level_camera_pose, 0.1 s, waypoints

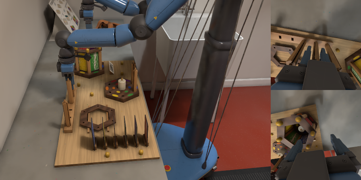R -233 511 1276, 0 100 0, -13 0 99, 94. L -270 628 912, 0 100 0, -13 0 99, 32. Base. Camera 726, 3 58 82, 100 -4 0
R442628569500600500487500599094 L433657478500600500487500599032 B500500500

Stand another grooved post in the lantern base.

L433657478499600500488500599000
